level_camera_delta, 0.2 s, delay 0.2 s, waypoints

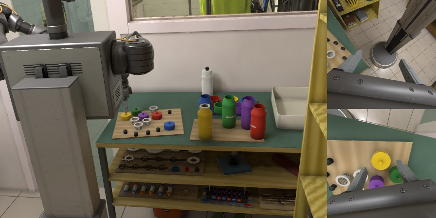R -263 753 1707, 0 100 0, -26 0 97, 75. L -424 542 1429, 37 77 -53, -82 0 -57, 95. Base. Camera 830, -3 41 91, 100 7 0

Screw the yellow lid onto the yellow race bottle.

R500527498501501500500 L499500500500501501500 B500500499
